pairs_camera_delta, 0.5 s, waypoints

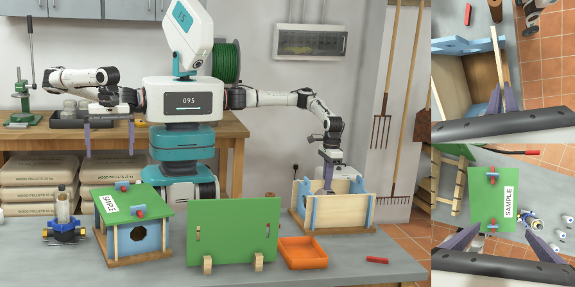R -357 30 1569, -4 96 28, -96 5 -29, 128. L 447 173 1869, -4 96 28, -17 -28 95, 9. Base. Camera 1592, 4 -96 -28

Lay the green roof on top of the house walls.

R: position x=+0 y=+0 z=+0 | L: position x=+0 y=-2 z=-1 rotation rx=+0.0 ry=+0.0 rz=-0.1 grip=+28 | base forward=+0 left=+0 turn_left=+0.0
